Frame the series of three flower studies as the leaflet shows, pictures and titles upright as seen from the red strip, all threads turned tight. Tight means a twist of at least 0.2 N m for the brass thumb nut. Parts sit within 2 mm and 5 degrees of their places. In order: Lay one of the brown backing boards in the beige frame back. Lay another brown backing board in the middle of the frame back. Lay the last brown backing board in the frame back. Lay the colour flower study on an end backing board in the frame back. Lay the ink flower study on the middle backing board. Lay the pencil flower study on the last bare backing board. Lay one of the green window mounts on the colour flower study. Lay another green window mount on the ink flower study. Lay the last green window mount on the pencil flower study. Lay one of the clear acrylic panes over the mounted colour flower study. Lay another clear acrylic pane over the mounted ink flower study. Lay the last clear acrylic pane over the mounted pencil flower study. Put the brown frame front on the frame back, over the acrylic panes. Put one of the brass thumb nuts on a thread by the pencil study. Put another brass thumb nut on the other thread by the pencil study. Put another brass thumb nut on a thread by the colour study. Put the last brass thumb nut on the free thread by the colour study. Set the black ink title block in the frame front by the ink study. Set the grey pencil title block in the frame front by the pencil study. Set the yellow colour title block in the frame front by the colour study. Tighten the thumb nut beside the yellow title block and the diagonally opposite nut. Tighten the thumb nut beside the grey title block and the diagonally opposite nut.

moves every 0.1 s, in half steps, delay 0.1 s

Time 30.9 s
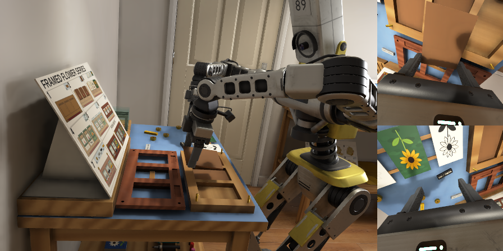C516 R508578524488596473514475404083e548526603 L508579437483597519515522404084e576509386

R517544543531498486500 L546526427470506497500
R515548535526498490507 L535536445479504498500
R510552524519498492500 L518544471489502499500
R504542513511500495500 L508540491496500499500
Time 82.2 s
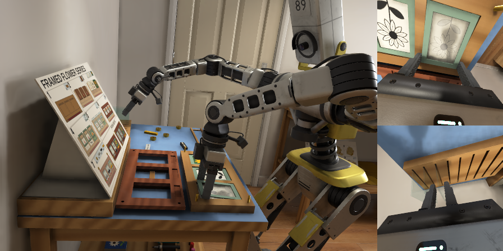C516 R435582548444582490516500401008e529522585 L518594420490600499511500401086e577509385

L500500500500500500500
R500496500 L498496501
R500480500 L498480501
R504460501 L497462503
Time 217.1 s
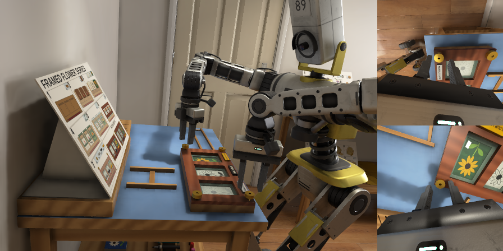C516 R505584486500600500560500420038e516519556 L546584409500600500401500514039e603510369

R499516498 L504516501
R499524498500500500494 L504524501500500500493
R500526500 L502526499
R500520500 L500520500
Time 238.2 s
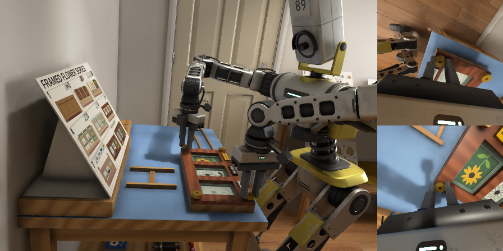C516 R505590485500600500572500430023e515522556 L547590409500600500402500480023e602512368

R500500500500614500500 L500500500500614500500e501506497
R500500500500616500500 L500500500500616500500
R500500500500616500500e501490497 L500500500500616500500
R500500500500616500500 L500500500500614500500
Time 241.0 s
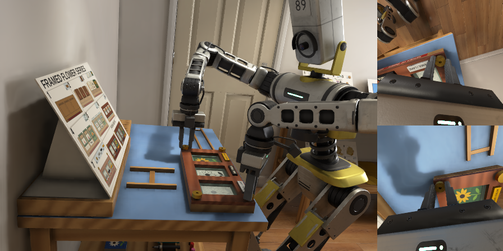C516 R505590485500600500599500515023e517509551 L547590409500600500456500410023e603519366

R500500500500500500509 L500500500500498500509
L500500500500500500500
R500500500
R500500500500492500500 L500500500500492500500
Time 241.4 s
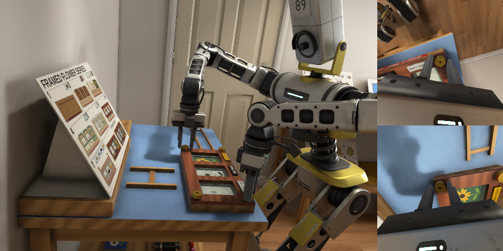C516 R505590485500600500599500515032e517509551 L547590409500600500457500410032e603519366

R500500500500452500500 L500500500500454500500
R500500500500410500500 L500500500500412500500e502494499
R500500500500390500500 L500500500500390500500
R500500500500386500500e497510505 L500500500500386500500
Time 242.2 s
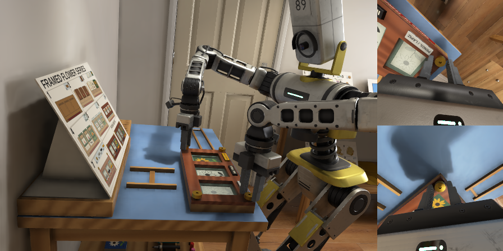C516 R505590485500600500525500597032e516513553 L547590409500600500566500425032e602518367

R500500500500384500500e499506504 L500500500500386500500e502494499
R500500500500384500500 L500500500500386500500
R500500500500386500500 L500498500500386500500
R500500500500386500500 L500500500500386500500e501492502
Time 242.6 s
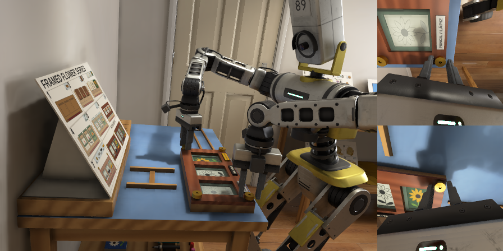C516 R505590485500600500444500583032e516515554 L547590409500600500600500499032e602517367

R500500500500386500500 L500500500498384501500
R500500500500386500500e499506503 L501500502498386501500
R500500500500386500500 L500500500500386500500
R500500500500386500500 L500500500500386500500
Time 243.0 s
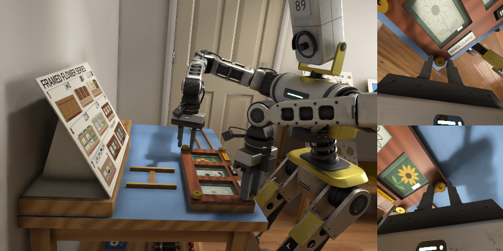C516 R505590485500600500401500514032e516517554 L547590409500600500567500574032e602516367

R500500500500386500500 L500500500500384500500e501492502
R500500500500384500500 L500500500500386500500
R500500500500384500500e500502500 L500498500500386500500
R500500500500386500500 L500500500500386500500
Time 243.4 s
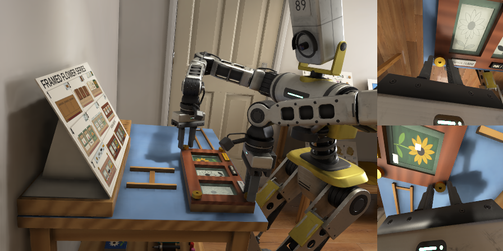C516 R505590485500600500424500435032e515520555 L547590409500600500490500599032e602514368

R500500500500386500500 L500500500498386501500e499490503
R500500500500392500500 L500500500498392501500
R500500500502422499500 L500500500500422500500
R500500500502458499485 L500500500500456500485
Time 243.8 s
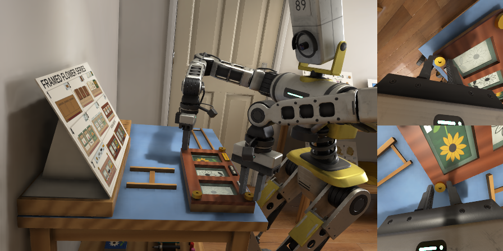C516 R505590485500600500503500400032e515521555 L547590409500600500416500554032e602513368

R500500500500482500500 L500500500500482500500
R500500500
hold
R500500500500508500492 L500500500500508500500
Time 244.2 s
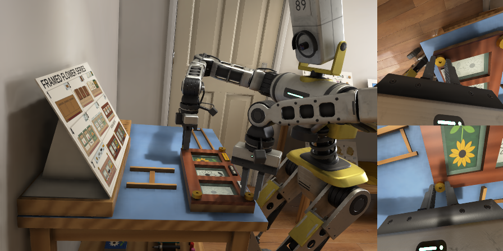C516 R505590485500600500516500401023e515521555 L547590409500600500410500543023e602513368

R500500500500546500500 L500500500500548500492
R500500500500586500500 L500500500500590500500e500502500
R500500500500606500500e501490497 L500500500500612500500
R500500500500610500500 L500500500500616500500
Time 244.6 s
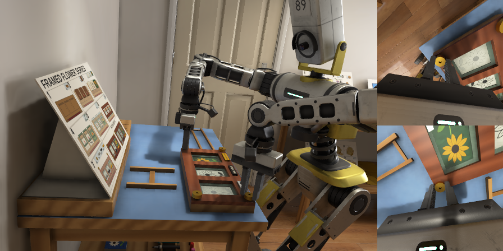C516 R505590485500600500484500401023e515521555 L547590409500600500429500570023e602514368

R500500500500610500500 L500500500500616500500
R500500500500610500500e501490497 L498500501500616500500e501506497
R500500500500612500500 L498500501500616500500
R500500500500612500500 L498500501500616500500
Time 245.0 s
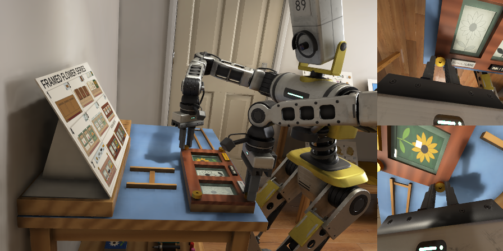C516 R505590485500600500418500443023e515519555 L547590409500600500506500600023e603515367

R500500500500610500500 L500500500500616500500e500502500
R500500500500610500500 L501500502500616500500
R500500500500610500500e503484495 L499500503500616500500
R500500500500610500500 L499500503500616500500
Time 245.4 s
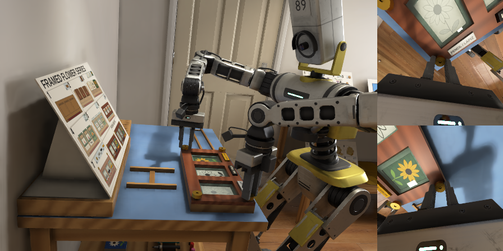C516 R505590485500600500402500521023e516518554 L547590409500600500579500561023e603516367

R500500500500610500500 L501500502502616499500
R500500500500610500500 L501500502502616499500e500502500
R500500500500610500500 L501500502500616500500
R500500500500612500500 L501500502500616500500
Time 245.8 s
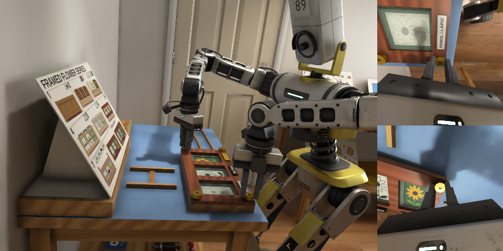C516 R505590485500600500456500590023e516514554 L547590409500600500596500471023e603517367

R502500499500612500500 L501500502500616500500
R502500499500608500500e502484493 L501500502499614498500e498502501
R502500499500592500500 L501500502499598498500
R502500499500572500500 L501500502500574500500
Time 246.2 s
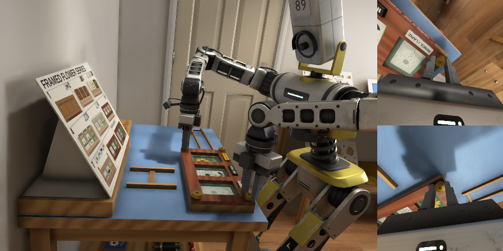C516 R505590485500600500533500594023e517512553 L547590409500600500544500410023e603518366

R500500500500544500500 L501500502500544500500
R500500500
L498500501
hold
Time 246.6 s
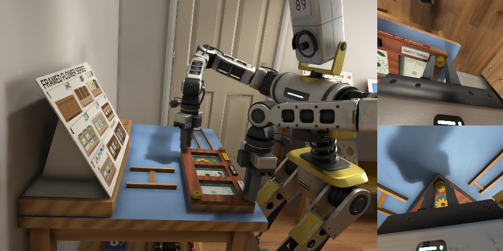C516 R505590485500600500555500583024e517511552 L547590409500600500520500402023e603519366

R500500500500502500510 L498500501500502500510
R500500500500502500508 L498500501500502500509
hold
hold
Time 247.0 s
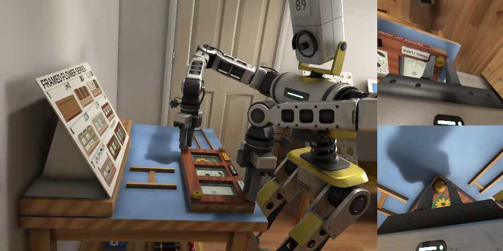C516 R505590485500600500556500583032e517511552 L547590409500600500520500402023e603519366

hold
hold
hold
hold
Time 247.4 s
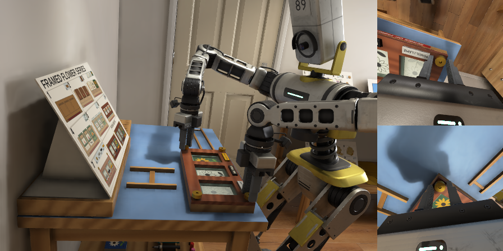C516 R505590485500600500556500583032e517511552 L547590409500600500519500402032e603519366

R500496500500500500503 L502496499500500500503
R503476503 L501474497
R509452508500500500506 L504448492500504500508
R527438521 L512428477500510500500e534476496
R545434536500500500508 L522420462500516500512e550476493
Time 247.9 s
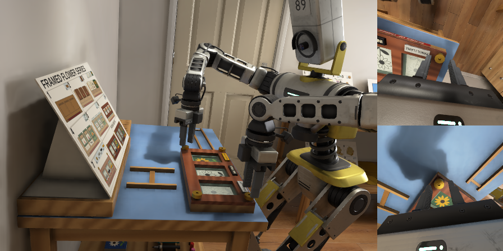C516 R506585486500600500556500583039e518509554 L547584408500600500518500402042e604517366

R559434549 L526416450500518500500
R565438553500500500508 L528418447500520500506
R565442553 L525432452500518500500
R564446551501500497505e539480557 L518450463500514500500
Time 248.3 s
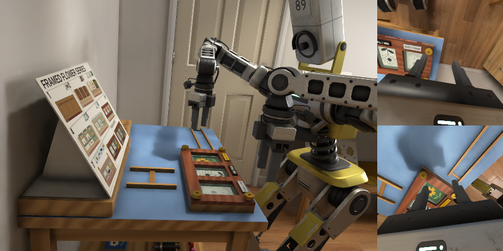C516 R517571495499600500556501583055e524503566 L552567399500600500505500400060e616514364

R556454545 L511472480499508498500
R542464535
R523480520
R508494506
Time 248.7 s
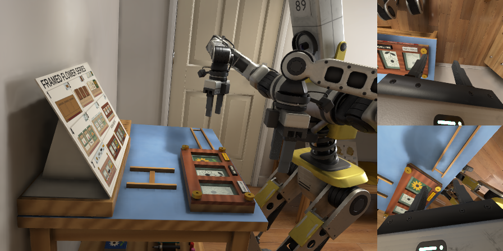C516 R529561505500600500556500583060e531500577 L555560394500600500498500400060e620514364

hold
hold
R500500500
hold
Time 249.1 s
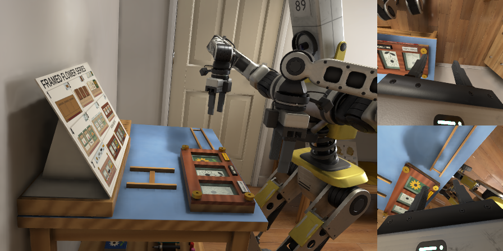C516 R530560506500600500556500583060e532500577 L555560394500600500498500400060e620514364

hold
hold
hold
hold
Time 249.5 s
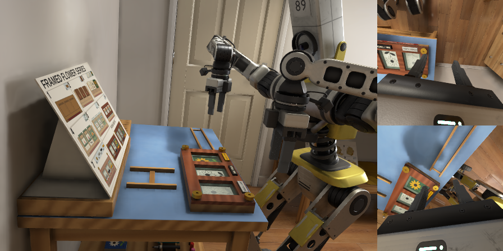C516 R530560506500600500556500583060e532500577 L555560394500600500498500400060e620514364

hold
hold
hold
hold
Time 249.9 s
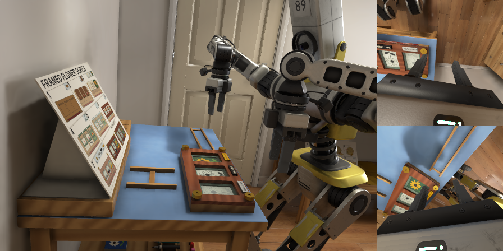C516 R530560506500600500556500583060e532500577 L555560394500600500498500400060e620514364

done
